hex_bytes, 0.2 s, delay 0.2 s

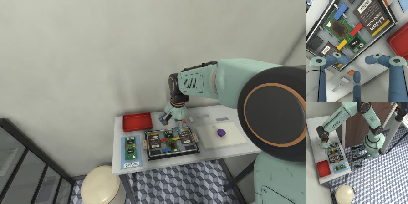R 96 539 417, -2 100 4, -42 -5 91, 41, tips 0 -28 133, 25 15 133, -25 14 133. Base. Camera 1390, 0 68 73, 100 0 0

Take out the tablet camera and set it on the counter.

8467DB7FB7F580A87CB49800800800800800800800800800800800800
